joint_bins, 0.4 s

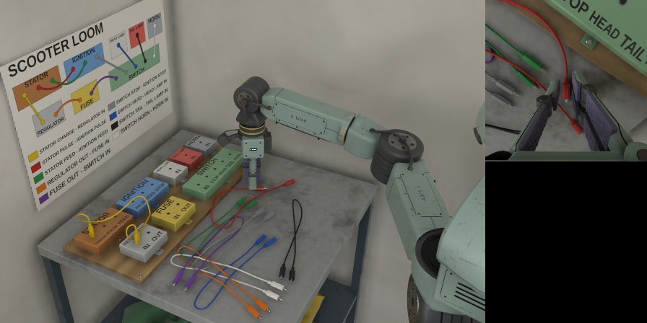R joints 55 97 -84 67 -85 98 -30, 815 -228 33, 0 0 -100, 68 -74 0, 17. Torso joints 579. Base. Camera 67 708 892, 53 -64 -56, -77 -64 -1

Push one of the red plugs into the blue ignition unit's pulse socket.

128 125 125 130 125 125 129 37 128 128 128 128
